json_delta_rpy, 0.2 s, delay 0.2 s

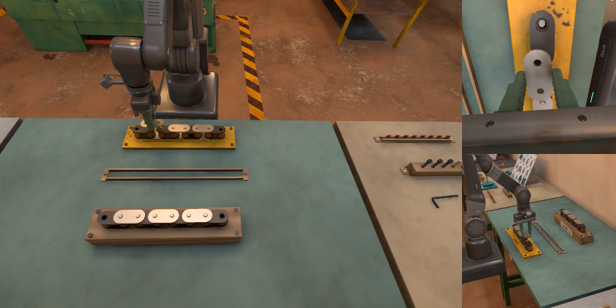R 314 -78 93, 0 0 -100, -100 -9 0, 32. Base. Camera 837 140 626, -60 5 -80, 2 100 5

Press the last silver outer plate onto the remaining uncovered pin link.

{"arm": {"position": {"x": 0.4, "y": 0.7, "z": -0.5}, "grip": 0.00}}
